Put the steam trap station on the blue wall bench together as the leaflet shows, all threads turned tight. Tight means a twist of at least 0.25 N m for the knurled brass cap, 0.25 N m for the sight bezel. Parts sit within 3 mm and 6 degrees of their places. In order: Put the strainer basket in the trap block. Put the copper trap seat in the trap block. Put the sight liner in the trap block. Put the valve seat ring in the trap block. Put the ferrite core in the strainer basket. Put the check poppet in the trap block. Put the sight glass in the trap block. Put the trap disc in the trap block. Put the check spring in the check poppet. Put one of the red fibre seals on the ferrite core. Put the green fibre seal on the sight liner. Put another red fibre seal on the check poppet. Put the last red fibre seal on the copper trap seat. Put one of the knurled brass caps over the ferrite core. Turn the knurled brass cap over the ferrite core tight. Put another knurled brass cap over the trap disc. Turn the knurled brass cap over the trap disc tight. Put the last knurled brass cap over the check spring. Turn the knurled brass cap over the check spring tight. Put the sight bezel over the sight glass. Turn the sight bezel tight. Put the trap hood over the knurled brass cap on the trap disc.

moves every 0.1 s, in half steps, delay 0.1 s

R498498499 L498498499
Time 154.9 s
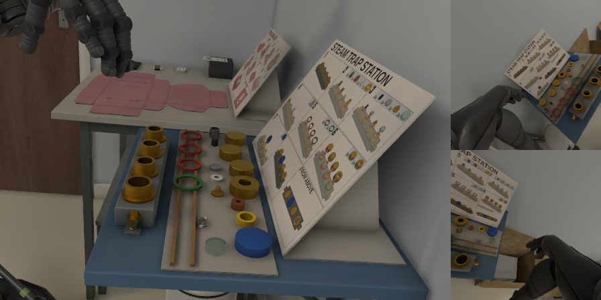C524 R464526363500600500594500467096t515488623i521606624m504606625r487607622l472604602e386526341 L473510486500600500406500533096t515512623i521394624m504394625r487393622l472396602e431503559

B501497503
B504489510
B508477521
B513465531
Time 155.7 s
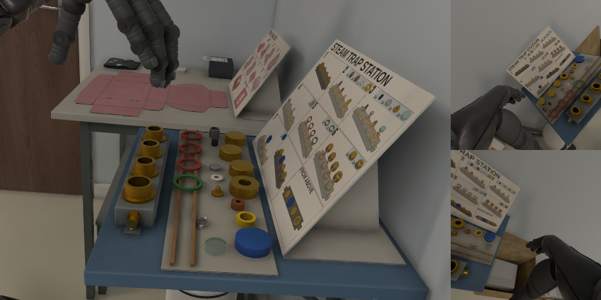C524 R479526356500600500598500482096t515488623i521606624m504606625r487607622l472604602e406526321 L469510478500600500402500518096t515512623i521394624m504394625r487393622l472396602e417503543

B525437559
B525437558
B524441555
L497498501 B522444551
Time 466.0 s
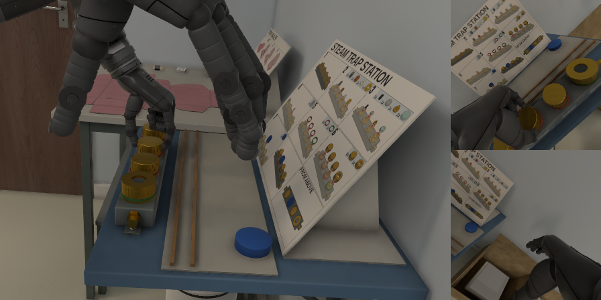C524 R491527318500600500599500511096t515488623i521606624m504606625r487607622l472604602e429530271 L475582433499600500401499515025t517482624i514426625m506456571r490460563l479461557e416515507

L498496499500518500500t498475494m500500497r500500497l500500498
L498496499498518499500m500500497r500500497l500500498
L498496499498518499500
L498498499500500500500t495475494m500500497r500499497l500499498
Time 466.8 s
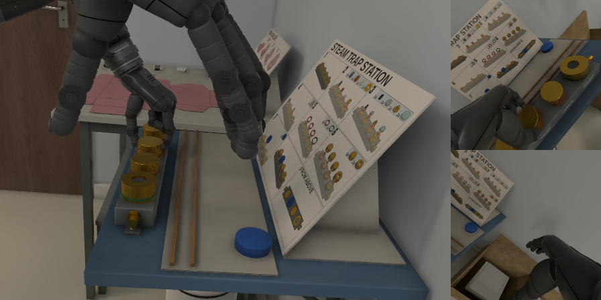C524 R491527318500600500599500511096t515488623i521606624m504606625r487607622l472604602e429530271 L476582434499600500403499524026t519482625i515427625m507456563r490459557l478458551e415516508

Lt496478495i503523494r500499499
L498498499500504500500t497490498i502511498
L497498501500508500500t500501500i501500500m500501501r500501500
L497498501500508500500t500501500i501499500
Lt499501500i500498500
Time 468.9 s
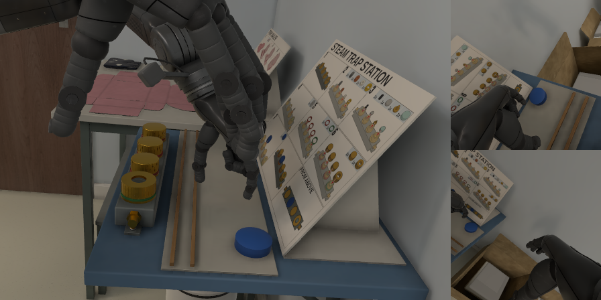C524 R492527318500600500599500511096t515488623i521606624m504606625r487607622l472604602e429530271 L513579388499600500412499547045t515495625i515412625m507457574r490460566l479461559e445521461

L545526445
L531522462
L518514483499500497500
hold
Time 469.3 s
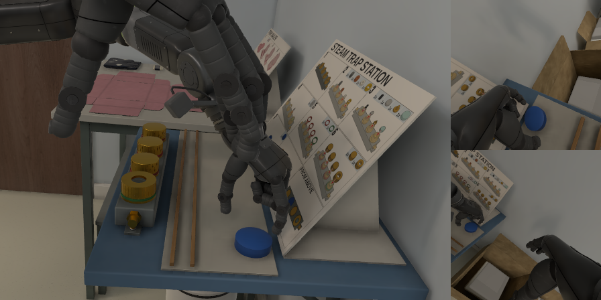C524 R492527317500600500599500511096t515488623i521606624m504606625r487607622l472604602e429530271 L521584377499600500413499549045t515495625i515412625m507457574r490460566l479461559e448528448

hold
hold
hold
L499514502
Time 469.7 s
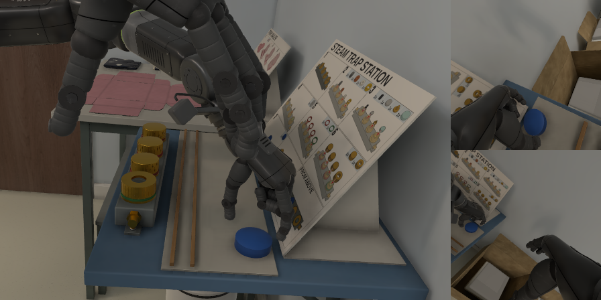C524 R491527318500600500599500511096t515488623i521606624m504606625r487607622l472604602e429530271 L522585377500600500413500550045t515495625i515412625m507457574r490460566l479461559e448528448

L501530504
L499534504
L499524504
hold
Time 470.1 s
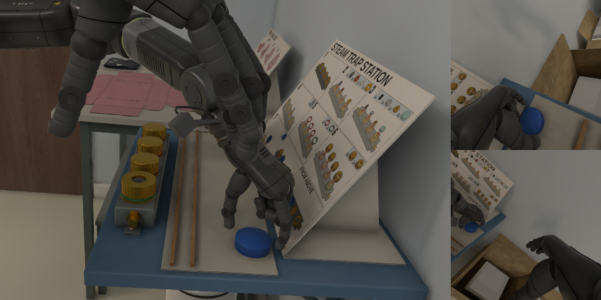C524 R492527318500600500599500511096t515488623i521606624m504606625r487607622l472604602e429530271 L522590377500600500413500549045t515495625i515412625m507457574r490460566l479461559e449532448

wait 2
L497498501
hold
L497498501500502500500t500496500i500505500
L497496501500506500500
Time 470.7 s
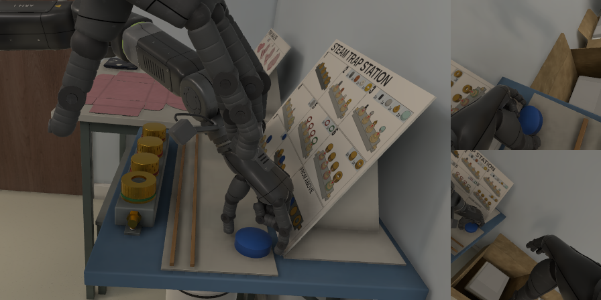C524 R491527318500600500599500511096t515488623i521606624m504606625r487607622l472604602e429530271 L522591378500600500413500550045t515495625i515412625m507457574r490460566l479461559e449532448

L497496501500508500500i500505500
L499498504t500497500i500505500
Lt500497500i500505500
Lt500497500i500505500
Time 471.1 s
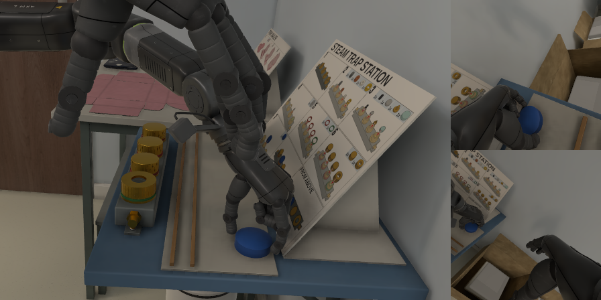C524 R491527318500600500599500511096t515488623i521606624m504606625r487607622l472604602e429530271 L523591378500600500415500553037t515490625i515420625m507457574r490460566l479461559e449533449

Lt500497500i499500500
Li500503500
Lt500493499i500508499m500500498r500499498l500500498
Lt500490499i501512499m500500497r500500497l501500497
Lm500500497r500500497
Lt501487499i502513498m500500497r500500497l501499498
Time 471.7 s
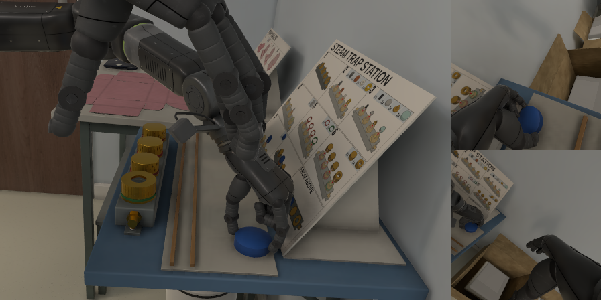C524 R491527318500600500599500511096t515488623i521606624m504606625r487607622l472604602e429530271 L523591378500600500415500553034t515488624i515422625m507457572r490460563l479461557e449533449

L494488504500498500500m500500497r500500497l501500498e498486499
L488472511500494500500m500500497r500500497l500500498
L474458529501492498500m500500497r500500497l500500498
L454456552
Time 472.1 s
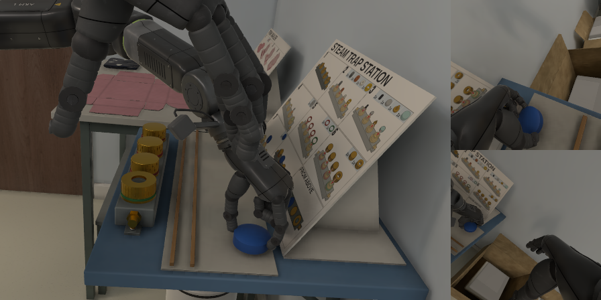C524 R492527317500600500599500511096t515488623i521606624m504606625r487607622l472604602e429530271 L521588379500600500414500551034t515489624i516423625m507456568r490460560l479460554e448528452

L439462571m500500497r500499498l500499498
L433466577e470458593
L431470578e462462593
L429472578m500499498r500499499l500499499e458470591
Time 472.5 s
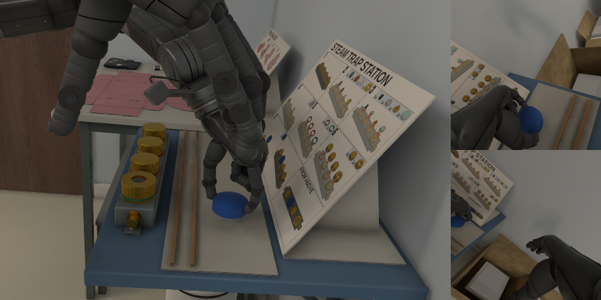C524 R491527318500600500599500511096t515488623i521606624m504606625r487607622l472604602e429530271 L510581392501600500413501549034t515489624i516423625m507456565r490459558l479459552e442519471

L431476578e455478586
L431474578e450480585
L430478580r499499499e444482581
L430480580e440492582
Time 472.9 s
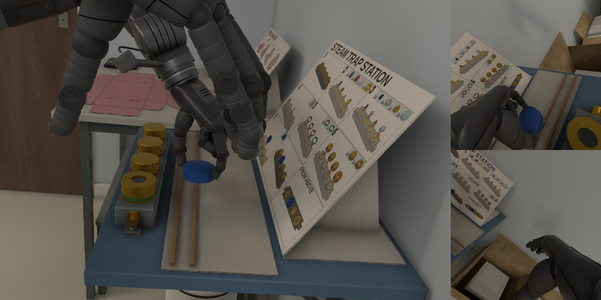C524 R491527318500600500599500511096t515488623i521606624m504606625r487607622l472604602e429530271 L496576408501600500413501549034t515489624i516423625m507455563r490458557l478458551e432515489

L431482578e435494578
L430484580e429498576
L431492577
L437498572
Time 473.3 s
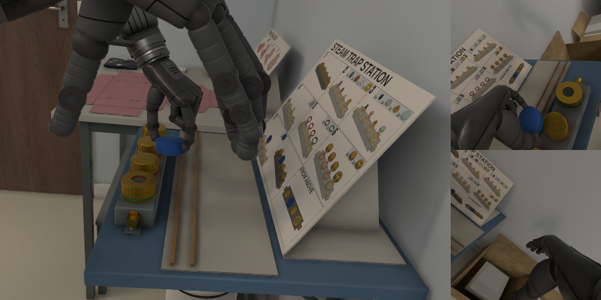C524 R491527318500600500599500511096t515488623i521606624m504606625r487607622l472604602e429530271 L483573423501600500413501549034t515489624i516423625m507455563r490458556l478458551e418515504

L452504556499502502500
L472512533
L487514513
L495508503
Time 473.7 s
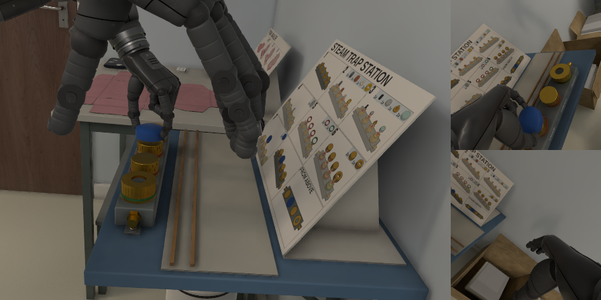C524 R491527318500600500599500511096t515488623i521606624m504606625r487607622l472604602e429530271 L475575433501600500413501550034t515489624i516423625m507455563r490458556l478458551e411518511

hold
hold
hold
hold
L502498501
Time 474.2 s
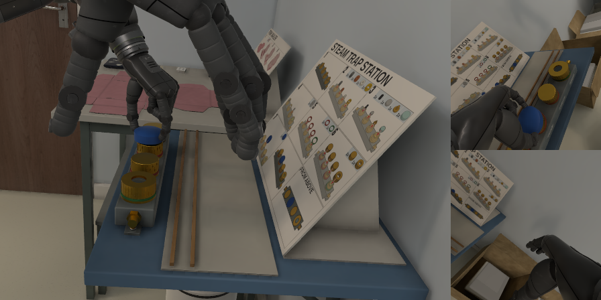C524 R491527318500600500599500511096t515488623i521606624m504606625r487607622l472604602e429530271 L475575433500600500413500550034t515489624i516423625m507455563r490458556l478458551e411518511

L504498501
L502502501
L497506501
L497508501
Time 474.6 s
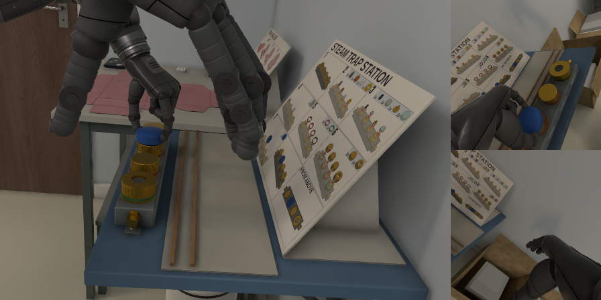C524 R492527318500600500599500511096t515488623i521606624m504606625r487607622l472604602e429530271 L476576433500600500413500550034t515489624i516423625m507455563r490458556l478458551e411518511

L497508501
L497508501
L497510501
L497508501
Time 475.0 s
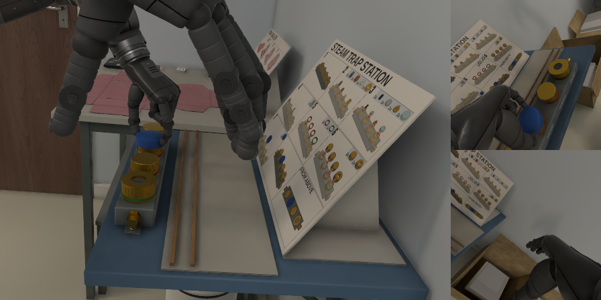C524 R491527318500600500599500511096t515488623i521606624m504606625r487607622l472604602e429530271 L476578433500600500413500550034t515489624i516423625m507455563r490458556l478458551e411519511

L497508501
L497508501
L497508501
L497506501
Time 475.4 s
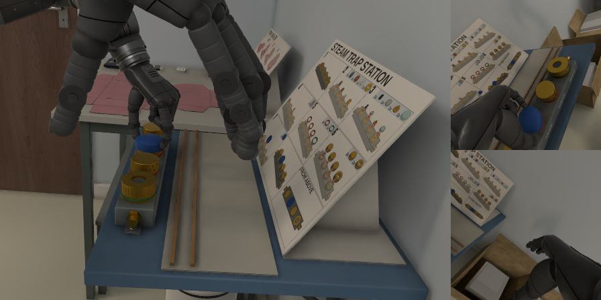C524 R491527318500600500599500511096t515488623i521606624m504606625r487607622l472604602e429530271 L476580433500600500413500550034t515489624i516423625m507455563r490458556l478458551e412520511

hold
L497498501
hold
hold
hold
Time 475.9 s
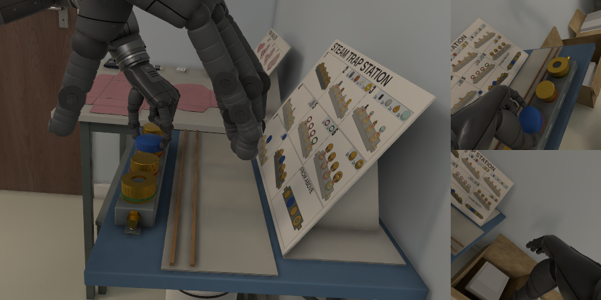C524 R491527318500600500599500511096t515488623i521606624m504606625r487607622l472604602e429530271 L475580433500600500413500550034t515488624i516423625m507455563r490458556l478458551e412520511

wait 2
L497500501500496500500t501492499i500507499
L497500501500492500500t500498500i500502500
Lt500501500i500499500
L498494499t500501500i500499500
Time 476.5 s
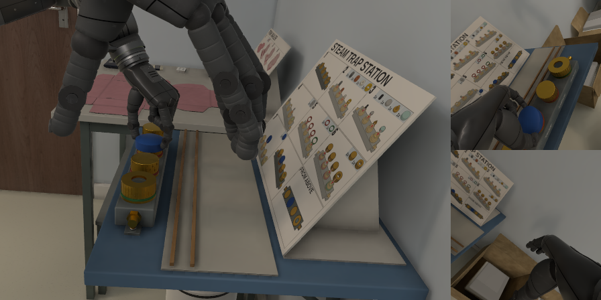C524 R491527318500600500599500511096t515488623i521606624m504606625r487607622l472604602e429530271 L475580433500600500412500547036t515490624i515422625m507455563r490458556l478458551e412520511

L498474499500502500500t500502500i500498500
L499450502500506500500t500503500i500498500
L499428502t500506500i500492500m500501503r500501502l500501501
L497418501i500492500m500501506r501503503l500502504
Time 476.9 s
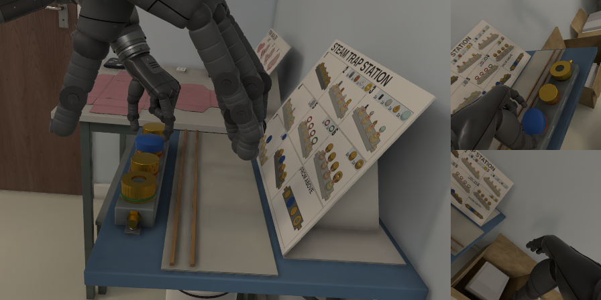C524 R492527318500600500599500511096t515488623i521606624m504606625r487607622l472604602e429530271 L476572433500600500413500549041t515493624i515418625m507456564r490458557l478459552e411517511

L498414499t501502500i500494500m500500506r500501506l500501503e490466493
L497414501m500500506r500500504l501501506e488464492
L498414499m500500505r500501503l501501504e490466491
L497416501m500500504r500500502e492472491
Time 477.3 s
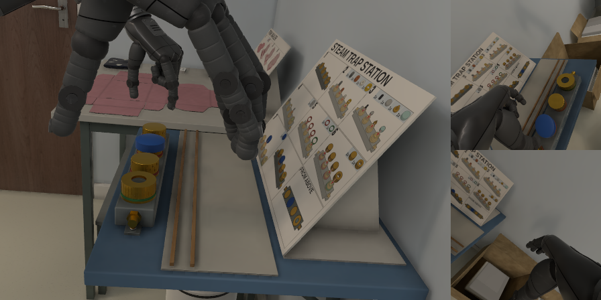C524 R491527318500600500599500511096t515488623i521606624m504606625r487607622l472604602e429530271 L475555433500600500413500549046t516495624i515412625m507457572r490460562l479461558e409511510

L497422501r500500502l500500502e495474490
L497436501t499500500r500500502e497478491
L497460501r500500502
L497484501
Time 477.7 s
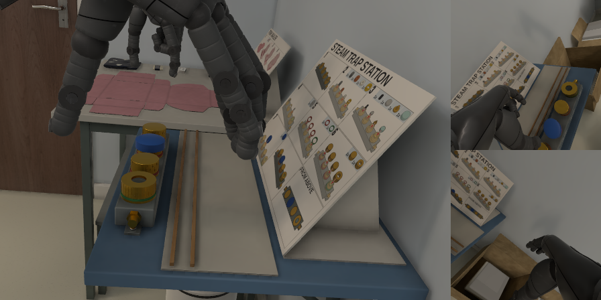C524 R491527318500600500599500511096t515488623i521606624m504606625r487607622l472604602e429530271 L475543433500600500413500549046t515495624i515412625m507456574r490460565l478461560e408507508

hold
hold
hold
hold
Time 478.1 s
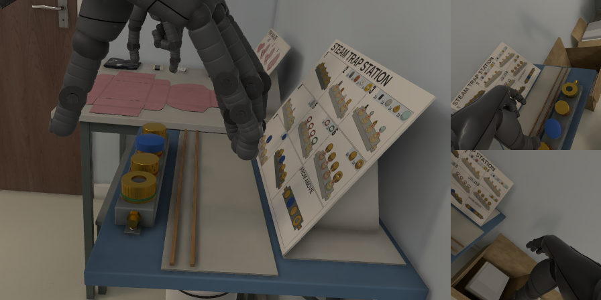C524 R491527318500600500599500511096t515488623i521606624m504606625r487607622l472604602e429530271 L475542433500600500413500549046t515495624i515412625m507456574r490460565l478461560e408507508

hold
hold
hold
hold
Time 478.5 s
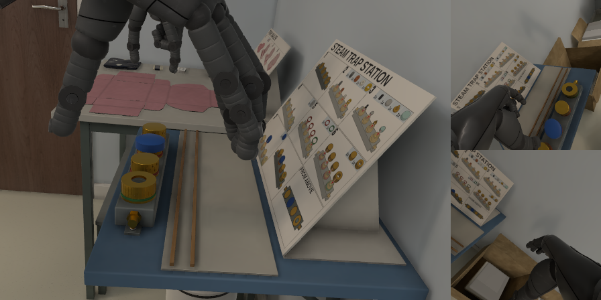C524 R491527318500600500599500511096t515488623i521606624m504606625r487607622l472604602e429530271 L475542433500600500413500549046t515495624i515412625m507456574r490460565l478461560e408507508

done
